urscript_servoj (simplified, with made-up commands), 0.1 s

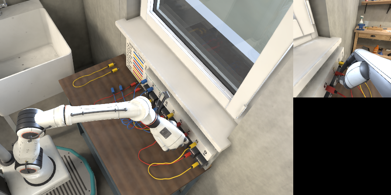R joints 25 12 79 -43 56 72, 697 -349 193, 55 1 -83, 2 -100 0, 2, tips 23 50 176, 22 83 177, 10 64 89, -14 61 79, -31 59 72. Torso joints 179. Base. Camera 226 -631 1248, 35 43 -83, 83 -56 7
servoj([0.4309, 0.2073, 1.3788, -0.7529, 0.9766, 1.2584])
rq_move(252)
set_thumb([0.023, 0.050, 0.176])
set_index([0.022, 0.083, 0.177])
set_middle([0.010, 0.064, 0.089])
set_ring([-0.014, 0.061, 0.079])
set_little([-0.031, 0.059, 0.072])
set_torso([0.179])
set_base([0.000, 0.000, 0.0000])

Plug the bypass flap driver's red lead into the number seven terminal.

servoj([0.4313, 0.2082, 1.3780, -0.7521, 0.9766, 1.2572])
rq_move(249)
set_thumb([0.024, 0.050, 0.176])
set_index([0.022, 0.085, 0.177])
set_middle([0.009, 0.064, 0.089])
set_ring([-0.014, 0.062, 0.079])
set_little([-0.030, 0.059, 0.073])
set_base([0.000, 0.000, 0.0001])
